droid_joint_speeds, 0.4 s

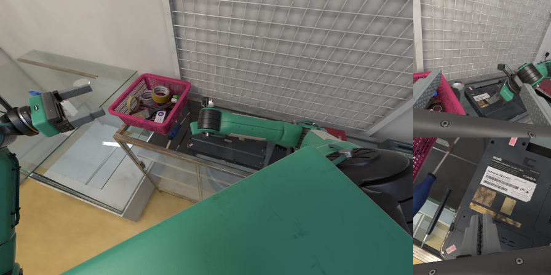R joints 33 43 -53 126 -156 96 71, 523 -215 83, 51 -10 -86, -20 -98 0, 4. L joints 32 32 -16 116 -78 60 -37, 553 94 357, 20 -98 -7, -98 -20 0, 110. Torso joints 812. Camera 119 -34 643, 52 -26 -81, -45 -89 0

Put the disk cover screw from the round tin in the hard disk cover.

[0.14, -0.12, -0.29, -0.09, -0.09, -0.01, 0.18, 0.94, 0.00, 0.00, 0.00, 0.01, -0.01, 0.00, 0.01, 0.00, -0.001]
